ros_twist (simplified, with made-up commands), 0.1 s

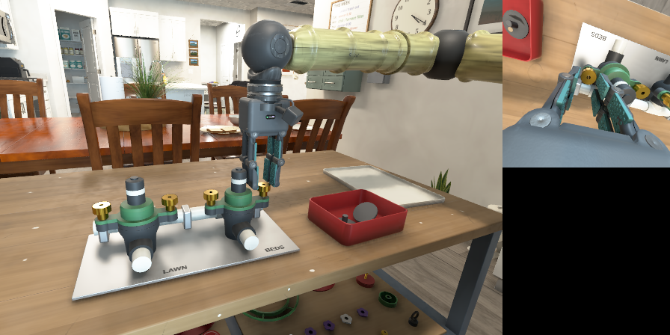R 640 116 920, -1 0 -100, 18 98 0, 31. Camera 221 424 1105, 79 -53 -31, -55 -83 4

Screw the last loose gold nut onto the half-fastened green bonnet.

twist: {linear: {x: 0.007, y: 0.009, z: -0.002}, angular: {x: 0.01, y: 0.00, z: 0.37}}
gripper: {position: 0.019}
